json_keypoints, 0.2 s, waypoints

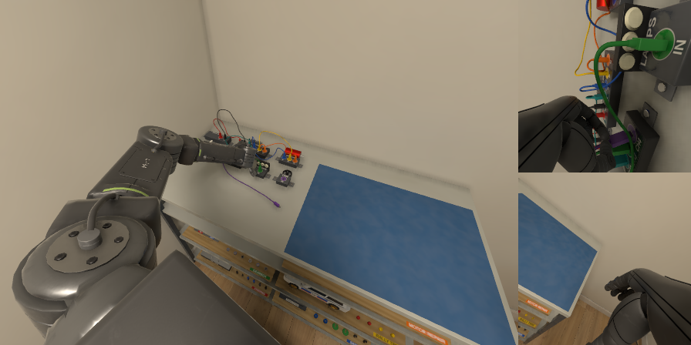R 343 -420 310, 1 0 -100, 100 1 1, 81, tips 13 -10 103, 18 89 104, 3 90 105, -11 90 102, -24 88 86. L 587 519 52, -4 71 -70, -99 -13 -7, 0, tips 13 -31 90, 16 -43 91, 6 -37 55, -8 -33 50, -18 -33 45. Base. Head 37 46. Camera 115 47 623, 56 42 -72, 60 -80 0
{"right": {"points": [342.0, -420.1, 429.8, 292.4, -420.4, 309.5, 393.0, -419.6, 310.1], "thumb": [12.5, -10.4, 103.3], "index": [17.7, 89.0, 104.3], "middle": [3.3, 89.6, 105.3], "ring": [-10.5, 89.9, 102.2], "little": [-23.7, 87.9, 85.7]}, "left": {"points": [592.6, 434.4, 136.3, 577.6, 518.1, 51.0, 597.4, 520.7, 52.4], "thumb": [12.8, -31.3, 90.3], "index": [16.4, -42.8, 90.5], "middle": [5.5, -36.8, 55.0], "ring": [-8.0, -33.3, 49.9], "little": [-17.6, -33.0, 44.8]}, "base": [0.0, 0.0, 0.000], "head": [0.638, 0.799]}

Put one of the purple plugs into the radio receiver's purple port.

{"right": {"points": [343.8, -419.8, 429.4, 293.9, -420.2, 309.2, 394.5, -419.4, 309.6], "thumb": [12.5, -10.3, 103.3], "index": [17.8, 89.0, 104.3], "ring": [-10.6, 89.9, 102.2]}, "left": {"points": [594.3, 431.1, 132.9, 579.0, 514.8, 47.7, 598.8, 517.4, 49.1], "thumb": [16.2, -42.2, 84.0], "index": [17.9, -32.6, 84.5], "middle": [5.5, -36.8, 53.7], "ring": [-8.0, -33.9, 48.2], "little": [-17.5, -34.0, 43.4]}}
